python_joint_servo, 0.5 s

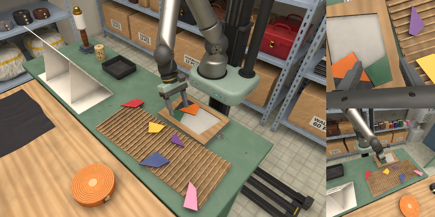R joints 53 26 66 125 1 35 -74, 447 117 828, 7 43 -90, 99 -14 1, 66. Torso joints 358. Base. Camera 959 547 1481, -50 -51 -70, -70 71 -2
arm.servo_j([0.921, 0.461, 1.151, 2.178, 0.019, 0.616, -1.289])
arm.gripper.move(0.066)
torso.move(0.358)
base.move(0.000, 0.000, 0.000)

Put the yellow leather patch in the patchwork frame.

arm.servo_j([0.562, 0.266, 0.741, 2.188, 0.063, 0.366, -0.550])
arm.gripper.move(0.080)
